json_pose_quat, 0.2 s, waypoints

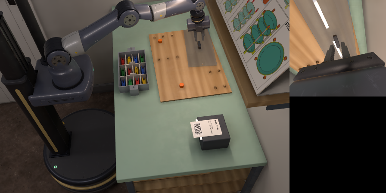R 756 154 909, 12 0 -99, 99 -8 12, 24. Base. Camera 458 -1029 1922, -1 63 -77, 99 -8 -8
{"arm": {"position": [0.756, 0.154, 0.909], "rotation": [0.042, 0.734, 0.676, 0.046], "gripper": 0.024}, "base": [0.000, 0.000, 0.000]}

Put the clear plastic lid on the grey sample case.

{"arm": {"position": [0.758, 0.154, 0.895], "rotation": [0.041, 0.734, 0.677, 0.044]}, "base": [0.000, 0.000, -0.001]}
